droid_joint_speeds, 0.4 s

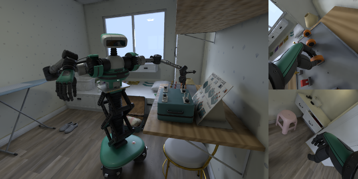R joints 133 98 -107 115 -114 87 -131, 423 -490 1116, 1 1 -100, 82 -57 0, 42, tips 15 18 125, 21 75 125, 4 76 125, -12 76 122, -28 78 109. L joints 108 81 -119 83 64 -95 125, 383 627 928, 0 0 -100, 51 -86 0, 11, tips 15 -34 125, 24 -60 126, 7 -61 125, -10 -41 58, -21 -40 53. Torso joints 287. Base. Camera 1103 -626 1336, -75 59 -30, 63 78 -4

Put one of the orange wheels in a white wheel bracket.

[0.00, -0.01, 0.00, -0.01, 0.00, 0.00, 0.00, 0.56, 0.000, 0.000, 0.000, 0.000, 0.000, 0.000, 0.000, 0.000, 0.000, 0.000, 0.000, 0.000, 0.000, 0.000, 0.000, 0.22, -0.27, -0.11, -0.24, 0.08, -0.01, -0.26, 1.00, 0.000, 0.000, 0.000, 0.000, 0.000, 0.000, 0.000, 0.000, 0.000, -0.002, -0.002, -0.003, -0.001, -0.003, -0.004, -0.002, 0.000, 0.000, 0.000]
